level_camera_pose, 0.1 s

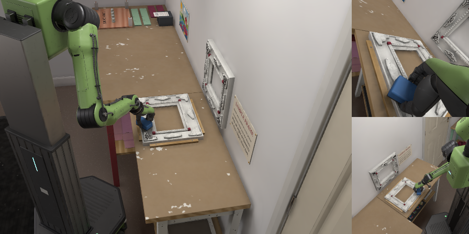R -116 1109 1271, 0 100 0, 64 0 77, 38, tips 16 20 124, 23 73 125, 7 73 125, -11 43 56. Base. Camera 1171, 2 64 77, 100 -3 0
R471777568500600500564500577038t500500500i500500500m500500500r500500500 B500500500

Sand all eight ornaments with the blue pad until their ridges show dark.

R469777580500600500564500577023t506547479i498475492m499476490
